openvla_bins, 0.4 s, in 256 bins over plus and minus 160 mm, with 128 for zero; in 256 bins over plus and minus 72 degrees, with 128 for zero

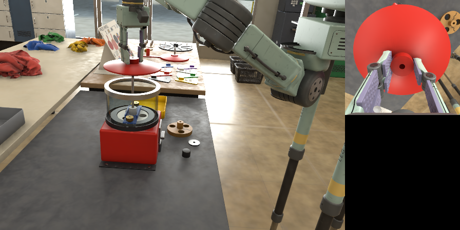R -123 -181 886, -6 91 42, 87 -16 47, 36. Base. Camera 554, 6 -91 -42

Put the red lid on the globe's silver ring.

128 134 131 128 128 128 57 128 128 128
